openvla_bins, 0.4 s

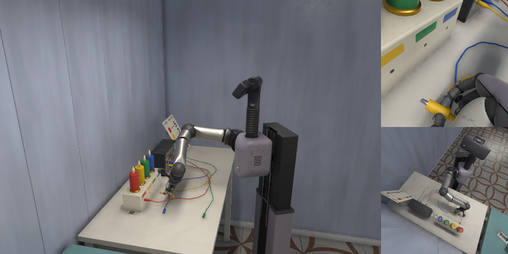R -139 365 1555, -46 89 5, 13 2 99, 3, tips 15 28 90, 16 48 92, 5 38 53, -9 36 47. Base. Camera 881, -1 -95 -31

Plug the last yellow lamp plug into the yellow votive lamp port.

122 131 131 126 138 129 0 129 127 129 128 128 128 128 128 128 128 128 128 128 128 128
